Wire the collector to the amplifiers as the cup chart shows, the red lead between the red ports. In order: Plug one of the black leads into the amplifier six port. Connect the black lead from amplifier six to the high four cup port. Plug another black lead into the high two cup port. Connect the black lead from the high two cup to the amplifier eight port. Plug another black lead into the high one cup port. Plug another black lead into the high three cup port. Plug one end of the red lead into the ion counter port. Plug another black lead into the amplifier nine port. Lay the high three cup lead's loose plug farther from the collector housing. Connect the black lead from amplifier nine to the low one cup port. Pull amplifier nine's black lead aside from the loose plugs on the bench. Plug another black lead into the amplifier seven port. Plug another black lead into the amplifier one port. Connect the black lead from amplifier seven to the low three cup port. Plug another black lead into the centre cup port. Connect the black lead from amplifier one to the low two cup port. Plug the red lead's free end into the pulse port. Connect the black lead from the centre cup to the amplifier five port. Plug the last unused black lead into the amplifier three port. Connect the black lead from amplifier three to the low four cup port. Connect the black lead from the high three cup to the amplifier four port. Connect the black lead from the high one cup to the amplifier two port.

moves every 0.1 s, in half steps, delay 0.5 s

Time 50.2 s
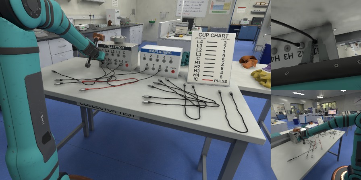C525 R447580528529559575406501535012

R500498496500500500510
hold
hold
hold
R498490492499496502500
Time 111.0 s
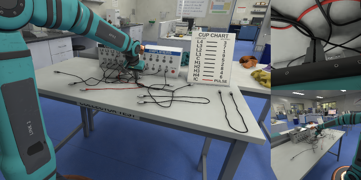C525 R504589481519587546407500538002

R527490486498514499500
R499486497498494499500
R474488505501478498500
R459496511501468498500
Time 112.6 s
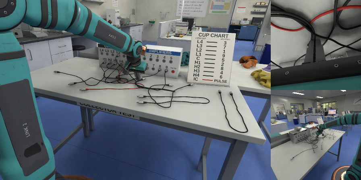C525 R506589476519587546407500537002

R495496492502500501500
R493492484
R490490478
R492486474500502500500
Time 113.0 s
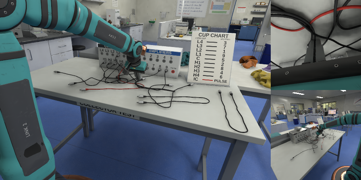C525 R506589476519587546407500537002

R504480474501510498500
R519472476501520498500
R540476475500536500500
R556488472500550500500
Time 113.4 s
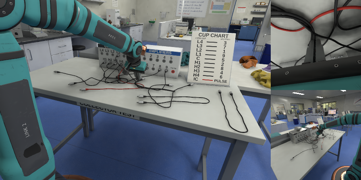C525 R506589474518587547407500537002

R551500477500546500500
hold
R510500494498512499500
hold
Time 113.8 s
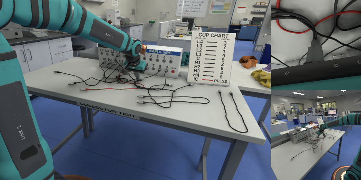C525 R506586471521586546409500542000

R498498499
hold
R498496499500500500521
R498484515504502498500
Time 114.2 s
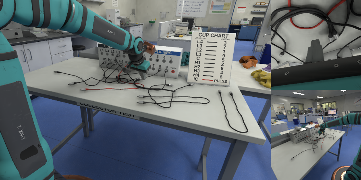C525 R515585467531586539423499564000

R495470536509504493500
R486470559512492488500
R478480568513478489500
R479500560510476492500
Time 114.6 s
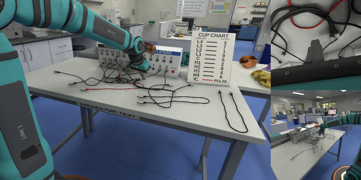C525 R515585467532587538423500564000

R486516540
R492528521
R495532509
R497526501
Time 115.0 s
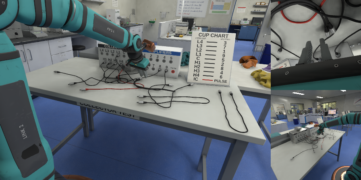C525 R514582472535584541424500565021

R498516496
R494506490
R490502482
R484498476
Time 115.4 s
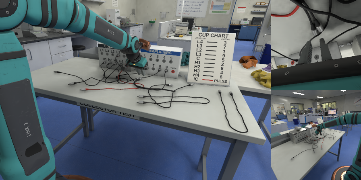C525 R511584481533581548417500556021

R482498471
R482500471
R482500471500500500500
R487500479501500498500
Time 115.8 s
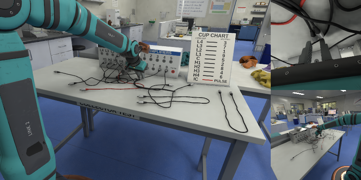C525 R511588481533581548417500556021

R493500489504500498500
R499500502512500491500
R506496510524500484500
R508494514532500477500
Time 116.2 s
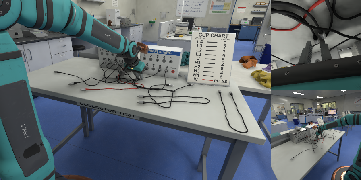C525 R508588477533581549417500556021

R508492514535500476500
R504494509526500483500
hold
hold
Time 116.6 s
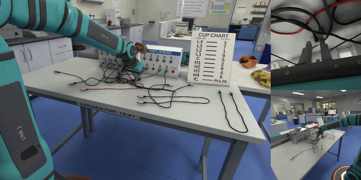C525 R507588475535579551418500557021

hold
hold
hold
R501502503501498498500
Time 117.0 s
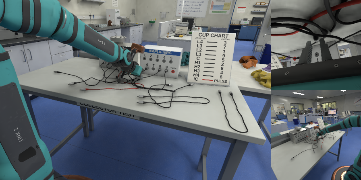C525 R508587477544563564418500557021

R500506504502496497500
R500510504
R499510502
R500506500
R500504500
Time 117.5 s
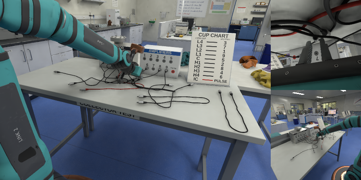C525 R508587477545561565418500557021

hold
hold
hold
R499498497502500501479
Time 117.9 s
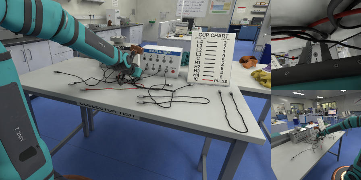C525 R509589478544560566417501555021

hold
hold
hold
hold
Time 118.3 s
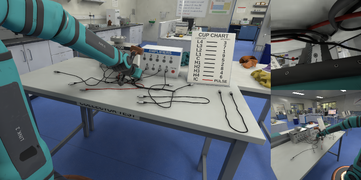C525 R509589478544560566417501555021

hold
hold
hold
R498476499500498500500
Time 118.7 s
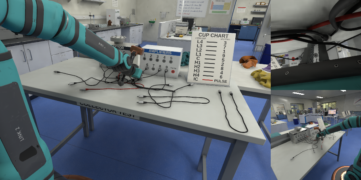C525 R509589478544560567417500555012

R498454499500496500500
R504430498500492500500
R512422500500488500500
R530430508500484500500
R551446520500482500500
R567470532500482500500
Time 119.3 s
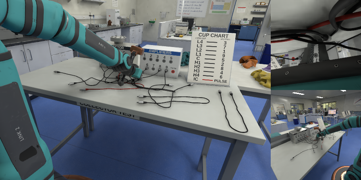C525 R509589478544560567416500555012

R572488540500482500500
R562510544501484498500
R547526546501484498500
R532530544501488498500
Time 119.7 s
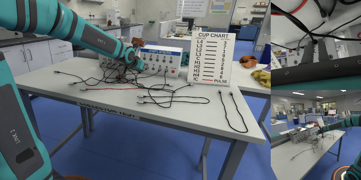C525 R511577478540560569413500550012

R522528538
R511516525
hold
hold
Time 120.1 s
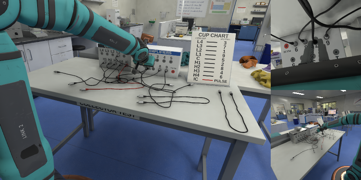C525 R522574485532561573408500540012

hold
hold
hold
hold
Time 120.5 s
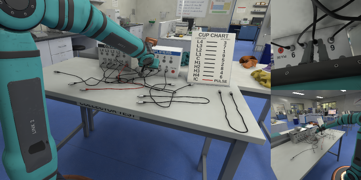C525 R528580492528561574406500535012

hold
hold
hold
hold
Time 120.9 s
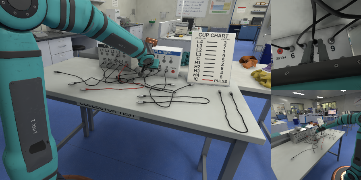C525 R528580492528560574406500535012

R502498508500498500500
R505498519
R506498525
R506496525502500501500
R507494520503500499500
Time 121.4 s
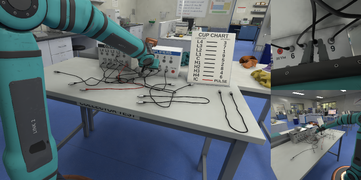C525 R528580492528560574406500535012

R506496517
R504496516503500499500
R504496516
hold
